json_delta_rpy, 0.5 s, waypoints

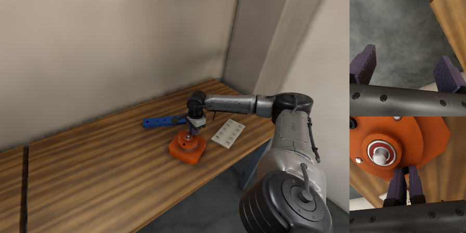R 239 -655 945, 0 0 -100, 69 -73 0, 9. L 517 82 1158, 0 0 -100, 0 -100 0, 94. Base. Head -75 40. Camera 182 -82 1517, 20 -74 -65, -97 -26 0

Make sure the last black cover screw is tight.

{"right": {"position": {"x": -2.5, "y": 4.1, "z": -1.1}, "rotation": {"roll": 0.0, "pitch": -0.2, "yaw": -21.5}, "grip": 0.19}, "left": {"position": {"x": 0.3, "y": -0.3, "z": 0.3}}}
